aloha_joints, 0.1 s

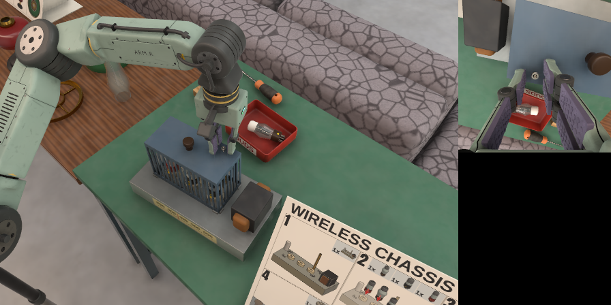R joints -40 116 76 92 -117 -102 -92, 704 -101 201, 0 0 -100, -56 83 0, 22. Torso joints 619. Base. Camera 452 -512 833, 32 49 -81, 83 -56 -2
[-0.695, 2.031, 1.322, 1.598, -2.046, -1.782, -1.612, 0.18, 0.619, 0.000, 0.000, 0.000]

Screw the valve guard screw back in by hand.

[-0.694, 2.033, 1.327, 1.595, -2.047, -1.781, -2.158, 0.18, 0.619, 0.000, 0.000, 0.000]
